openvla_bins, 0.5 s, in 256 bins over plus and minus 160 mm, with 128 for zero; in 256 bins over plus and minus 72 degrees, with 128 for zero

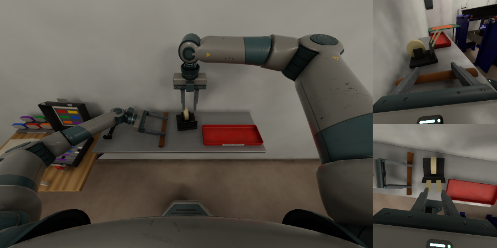R 14 -83 605, 0 62 78, 100 0 0, 42. L -127 12 743, 94 22 28, 0 79 -62, 106. Base. Head 0 52. Camera 1508, 0 -62 -79

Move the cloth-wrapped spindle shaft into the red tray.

57 154 169 128 128 128 84 150 131 131 128 128 128 211 128 128 128 128 128
